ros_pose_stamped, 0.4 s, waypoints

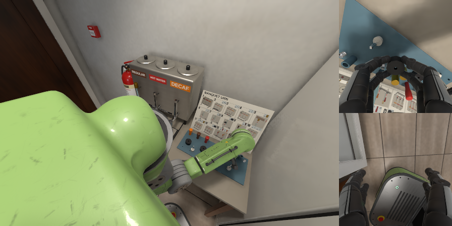R 224 -234 436, -3 -15 -99, -89 -45 9, 126, tips 18 -74 147, 18 74 147, -18 74 147, -18 -74 147. L 492 171 825, 9 13 -99, -85 52 -1, 21, tips 19 18 146, 18 -19 146, -18 -17 146, -18 18 146. Base. Head 58 46. Camera 74 69 1509, 37 59 -72, 85 -53 0
right_pose: {position: {x: 0.2242, y: -0.2344, z: 0.4356}, orientation: {x: 0.851, y: -0.520, z: 0.026, w: 0.071}}
right_gripper: {position: 0.1261}
right_thumb: {thumb_x: 0.0184, thumb_y: -0.0739, thumb_z: 0.1466}
right_index: {index_x: 0.0184, index_y: 0.0738, index_z: 0.1467}
right_middle: {middle_x: -0.0184, middle_y: 0.0738, middle_z: 0.1467}
right_ring: {ring_x: -0.0184, ring_y: -0.0737, ring_z: 0.1467}
left_pose: {position: {x: 0.4923, y: 0.1714, z: 0.8246}, orientation: {x: -0.489, y: 0.869, z: 0.035, w: 0.069}}
left_gripper: {position: 0.0210}
left_thumb: {thumb_x: 0.0187, thumb_y: 0.0185, thumb_z: 0.1460}
left_index: {index_x: 0.0184, index_y: -0.0185, index_z: 0.1457}
left_middle: {middle_x: -0.0184, middle_y: -0.0173, middle_z: 0.1458}
left_ring: {ring_x: -0.0184, ring_y: 0.0179, ring_z: 0.1458}
base: {forward: 0.0000, left: 0.0000, turn_left: 0.000}
head: {pan: 1.017, tilt: 0.797}

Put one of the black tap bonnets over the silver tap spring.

right_pose: {position: {x: 0.2240, y: -0.2342, z: 0.4359}, orientation: {x: 0.851, y: -0.520, z: 0.026, w: 0.071}}
right_thumb: {thumb_x: 0.0184, thumb_y: -0.0738, thumb_z: 0.1467}
right_index: {index_x: 0.0184, index_y: 0.0736, index_z: 0.1467}
right_middle: {middle_x: -0.0184, middle_y: 0.0736, middle_z: 0.1467}
right_ring: {ring_x: -0.0184, ring_y: -0.0736, ring_z: 0.1467}
left_pose: {position: {x: 0.4821, y: 0.2517, z: 0.8524}, orientation: {x: -0.467, y: 0.876, z: 0.046, w: 0.111}}
left_gripper: {position: 0.0060}
left_thumb: {thumb_x: 0.0180, thumb_y: 0.0103, thumb_z: 0.1430}
left_index: {index_x: 0.0184, index_y: -0.0076, index_z: 0.1417}
left_middle: {middle_x: -0.0184, middle_y: -0.0055, middle_z: 0.1420}
left_ring: {ring_x: -0.0184, ring_y: 0.0075, ring_z: 0.1425}
base: {forward: -0.0001, left: 0.0002, turn_left: 0.000}
